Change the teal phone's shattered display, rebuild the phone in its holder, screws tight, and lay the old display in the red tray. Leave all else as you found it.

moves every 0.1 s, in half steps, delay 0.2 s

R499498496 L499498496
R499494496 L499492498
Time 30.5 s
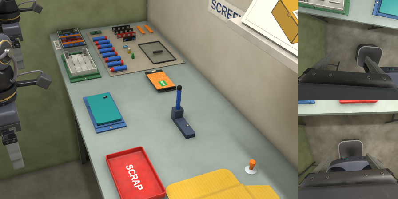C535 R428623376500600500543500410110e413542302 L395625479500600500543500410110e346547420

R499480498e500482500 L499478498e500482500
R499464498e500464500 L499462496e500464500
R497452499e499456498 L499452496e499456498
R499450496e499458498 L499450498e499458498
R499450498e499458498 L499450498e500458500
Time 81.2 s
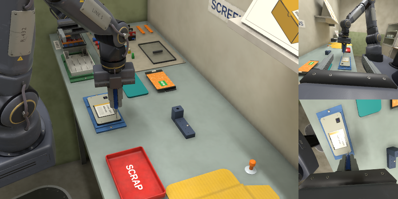C535 R475643443500600501592500539012e444530395 L440618507538500407407500462094e378552548

R499504496499384498500e506502504
R499504496499384498500
R499504496500382500500
R499504498500392500500
R499504496500432500500
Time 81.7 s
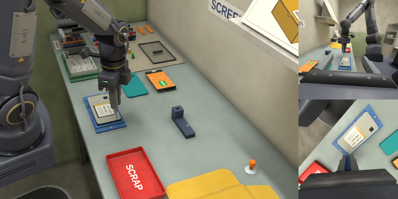C535 R475643443500600500509500600012e445530394 L440618507538500407407500462094e378552548

R499504496500476500500
hold
hold
R499500498
R499496498499506498500
R499496498499546498500
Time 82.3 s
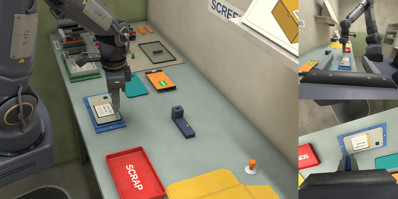C535 R475643443500600501480499598012e446531393 L440618507538500407407500462094e378552548

R497496497500590500500
R497498499500608500500
R499500498500610500500
R499500498500610500500
R497498499500614500500
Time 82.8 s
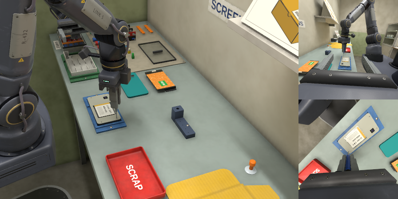C535 R475642442500600500545500589012e445530394 L440618507538500407407500462094e378552548

R497498499500614500500
R499498498500612500500
R499500498500614500500
R497500499500614500500
R497498499500612500500
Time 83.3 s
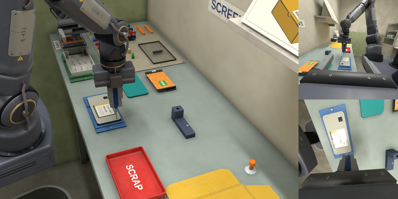C535 R475642442500600500600500504012e443529396 L440618507538500407407500462094e378552548

R499498498502614499500
R499500498502614499500
R497500499500612500500e491496516
R497500499500614500500
R500498500500612500500
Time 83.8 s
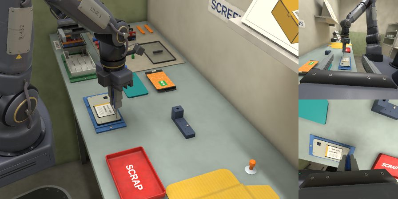C535 R475642442500600500551500414012e441528398 L440618507538500407407500462094e378552548

R499498498501612502500
R499498498500614500500
R497500499500612500500
R497500499500614500500
R499498498500610500500
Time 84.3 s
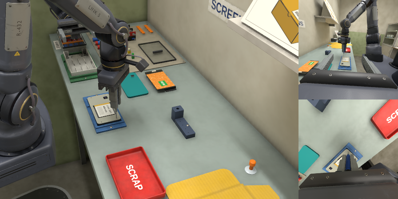C535 R475642442500600500449500414012e439527401 L440618507538500407407500462094e378552548

R500498500499604498500
R500504500499564498500
R499506498502514499500
R499504496502456499500
R497504497500410500500
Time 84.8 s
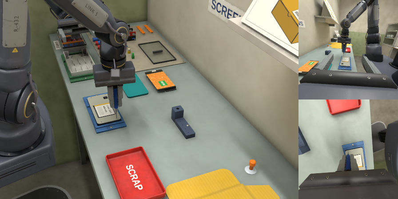C535 R475643443500600500402500479012e437527405 L440618507538500407407500462094e378552548

R497504499500390500500
R497504499500386500500
R497504497500386500500
R497504497500384500500
R499504496500384500500
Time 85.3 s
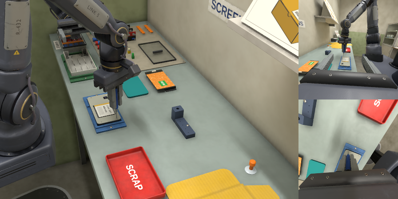C535 R475643443501600500453500412012e440528400 L440618507538500407407500462094e378552548

R499504496498384501500
R497504497498386501500
R497504497498384501500
R499504496500384500500
R499504496500386500500
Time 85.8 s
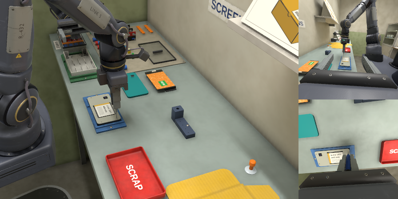C535 R475643443501600500555500417012e443529397 L440618507538500407407500462094e378552548

R499504496500386500500
R499504496498384501500
R499504496497386499500
R499504496499386498500
R499504496500384500500
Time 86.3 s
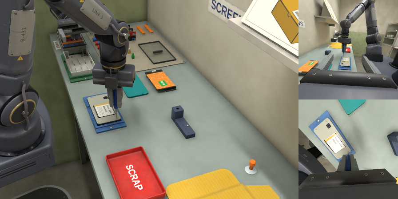C535 R475643443500600500600500508012e444530395 L440618507538500407407500462094e378552548

R499504496500382500500
R499504496500384500500
R499504496499382498500e505502502
R499504496499386498500
R499504498497394499500
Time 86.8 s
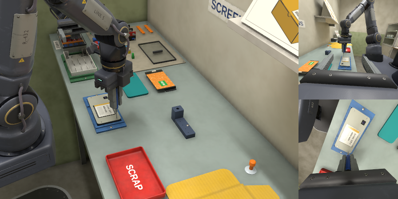C535 R475643443500600501539499592012e446530393 L440618507538500407407500462094e378552548

R499504498498434501500
R499504496500476500500
hold
hold
R499500496500498500500
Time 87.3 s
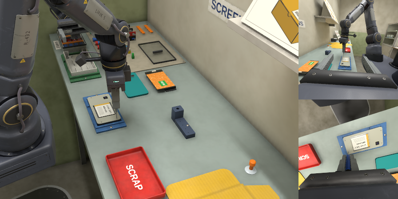C535 R475643443500600500480500598012e446531393 L440618507538500407407500462094e378552548

R499496496500506500500
R499496498500546500500
R499498498500588500500
R499498498500606500500
R497498499500610500500
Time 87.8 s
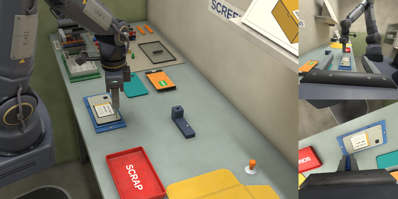C535 R475642442500600500505500600012e446530393 L440618507538500407407500462094e378552548

R497498499500614500500
R499500498500614500500
R499500498500612500500
R497498499500610500500
R497498499500612500500
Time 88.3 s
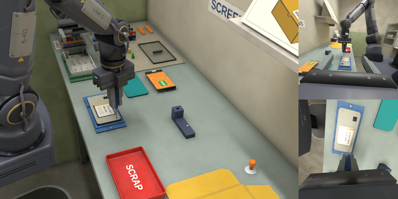C535 R475642442500600500589500545012e444530394 L440618507538500407407500462094e378552548

R499500498500614500500
R499500498500614500500
R498498501500612500500
R498498501500612500500
R499500498500614500500
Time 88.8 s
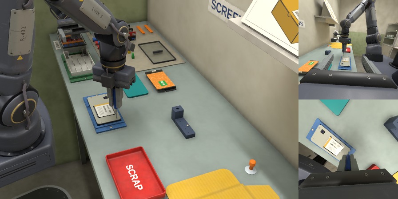C535 R475642442500600500582500443012e443529396 L440618507538500407407500462094e378552548

R499500498502612499500
R497498499502612499500e488496513
R497498499500612500500
R497500499500612500500
R499500498500614500500
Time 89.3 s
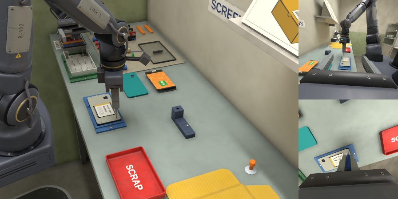C535 R475642442500600500490500401012e440528399 L440618507538500407407500462094e378552548

R499498498500612500500
R500498500500612500500
R500500500500604500500
R499504498500564500500
R497506499502516499500
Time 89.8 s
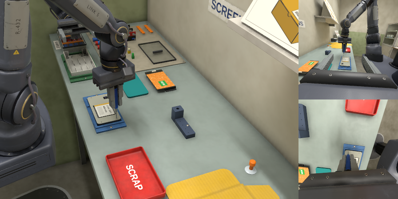C535 R475642442500600500408500461012e438527403 L440618507538500407407500462094e378552548

R497504497500456500500
R497504499500408500500
R497504499500388500500
R497504497500386500500
R497504497500384500500
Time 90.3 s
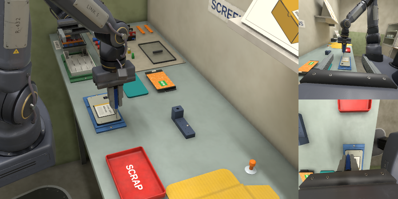C535 R475643443500600500421500439012e439528401 L440618507538500407407500462094e378552548

R499504496501384502500
R499504496501384502500
R497504497500384500500
R497504497499386498500
R497504497498386501500
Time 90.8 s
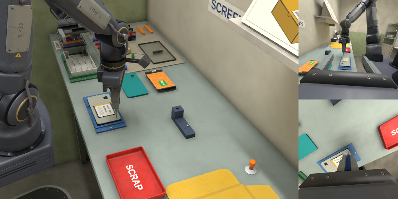C535 R475643442500600501516501401012e442529398 L440618507538500407407500462094e378552548

R499504496498384501500
R499504496500384500500
R499504496500384500500
R497504497499384498500
R499504496499386498500
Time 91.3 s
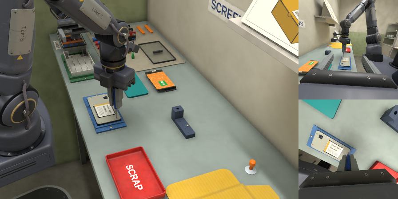C535 R475643443500600501594500467012e444529395 L440618507538500407407500462094e378552548

R499504496498386501500
R499504496498384501500
R499504496499382498500
R499504496499386498500
R499504496500386500500
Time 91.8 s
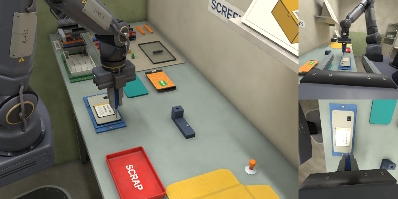C535 R475643443500600500574500567012e446530393 L440618507538500407407500462094e378552548

R499504496500386500500
R499504496500392500500
R499504498499430498500
hold
R499504498500494500500
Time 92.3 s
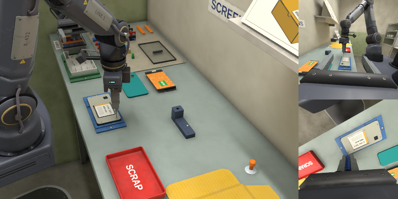C535 R475643442500600500484500599012e447531392 L440618507538500407407500462094e378552548

hold
hold
R499500496
R499496496500506500500
R499496498500546500500
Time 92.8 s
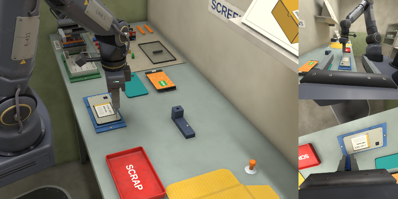C535 R475642442500600500480500598012e447531392 L440618507538500407407500462094e378552548

R499496498500590500500
R499498498500606500500
R497500499500610500500
R497500499500612500500
R499498498500612500500e490496512
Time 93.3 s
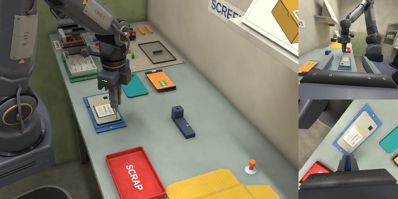C535 R475642442500600500554500584012e446530392 L440618507538500407407500462094e378552548

R499498498500616500500
R497498499500614500500
R497500499498614501500
R499500498498612501500
R499500498500610500500
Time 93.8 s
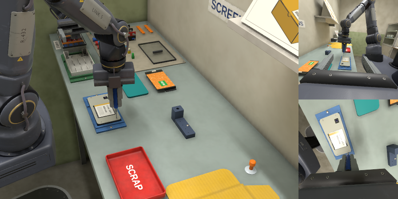C535 R475642442500600500600500492012e444530395 L440618507538500407407500462094e378552548

R497498499502612499500
R497498499500614500500
R500498500500612500500
R500500500500614500500
R497500499500614500500
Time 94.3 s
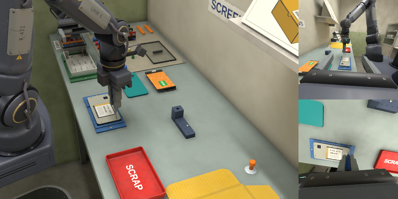C535 R475642442500600500542500409012e442529397 L440618507538500407407500462094e378552548

R497498499500612500500
R499498498500614500500
R499500498500612500500
R499500498499612498500
R499498498499610498500
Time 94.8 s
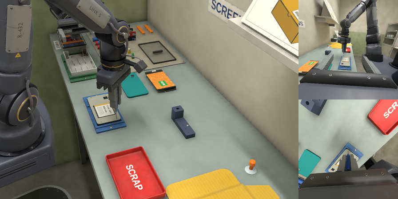C535 R475642442499600500440500420012e441528399 L440618507538500407407500462094e378552548

R497500499502604499500
R497504499502566499500
R499506498500514500500
R499504498500454500500
R497504499500406500500
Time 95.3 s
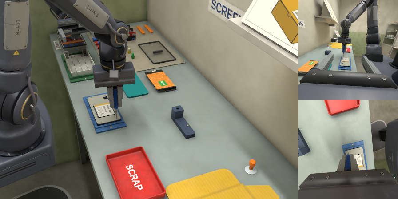C535 R475643442500600500403500477012e439527401 L440618507538500407407500462094e378552548

R497504499500384500500
R497504499500378500500
R497504499500382500500
R497504499500378500500
R497504499500378500500
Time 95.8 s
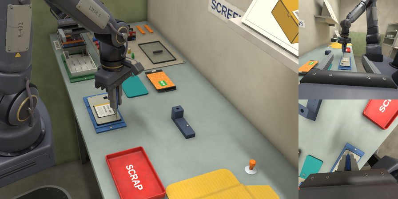C535 R475642442501600500466500406012e441528398 L440618507538500407407500462094e378552548

R499504496501382502500
R499504496501382502500
R497504497500378500500
R497504499499380498500
R499504498500380500500
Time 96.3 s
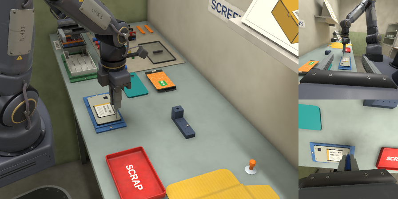C535 R475642442500600500570500429012e443529395 L440618507538500407407500462094e378552548

R499504498500380500500
R499504496500378500500
R499504496499380498500
R499504496499380498500
R499504498500380500500
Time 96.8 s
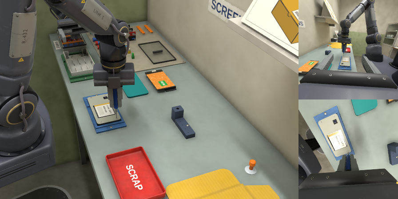C535 R475642442500600500595500532012e445530393 L440618507538500407407500462094e378552548

R499504498498378501500
R499504496500382500500
R499504496500378500500
R499504496500382500500
R499504498500388500500
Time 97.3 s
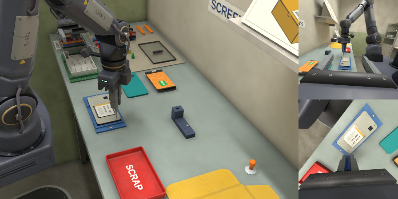C535 R475642442500600500513500599012e447531392 L440618507538500407407500462094e378552548

R499504498500428500500
hold
hold
hold
R499456498
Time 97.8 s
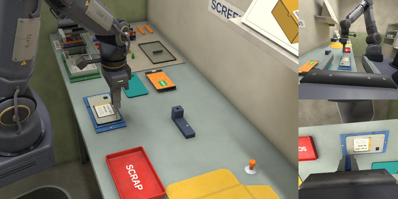C535 R475642442500600500462500592012e448532391 L440618507538500407407500462094e378552548

R497416499
R495434498
R497476499500498500500
hold
R499500498500498500500
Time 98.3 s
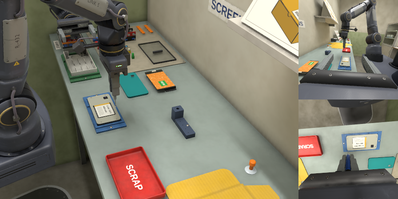C535 R475631442500600500461500592012e441530386 L440618507538500407407500462094e378552548

hold
hold
hold
hold
hold
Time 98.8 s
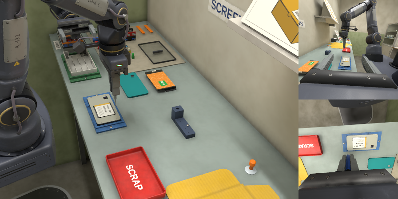C535 R475631442500600500460500592012e441530386 L440618507538500407407500462094e378552548

R518500497500520500500
R540502498500542500500
R561508498500562500500
R578512496500578500500
R586516495499588498500e542510538
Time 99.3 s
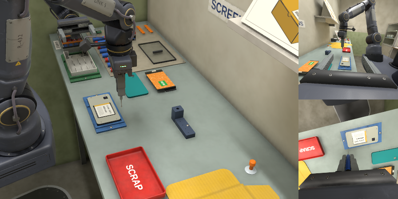C535 R483632442500600500488500599012e445531389 L440618507538500407407500462094e378552548

R588516495499594498500
R588514497499596498500
R592516495499596498500
R590518494501584497500
R583520494501572497500
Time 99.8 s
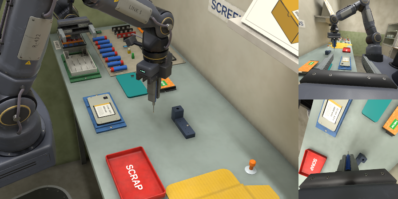C535 R508636441499600499570501572012e458535399 L440618507538500407407500462094e378552548

R565516497500550500500
R540510498500528500500
R516504498
R504500499
R497498499499500498500
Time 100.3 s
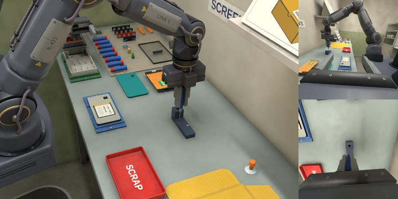C535 R524640441500600500593500538012e466541405 L440618507538500407407500462094e378552548

R497498499
hold
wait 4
R498504501
R498510501
R498510501
